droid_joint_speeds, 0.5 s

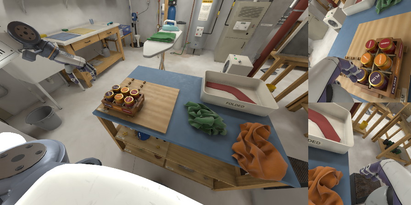R joints 100 83 -79 126 -112 93 -113, 460 -397 242, 0 0 -100, 88 -48 0, 96, tips 15 -12 123, 21 106 124, 4 106 125, -13 107 122, -28 104 102. L joints 66 101 -53 98 121 -76 -47, 406 513 238, 1 4 -100, -71 70 2, 63, tips 15 -8 124, 23 -86 125, 6 -86 126, -10 -40 66, -21 -39 59. Torso joints 632. Camera 124 29 543, 63 24 -74, 36 -93 0

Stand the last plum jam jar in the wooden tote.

done
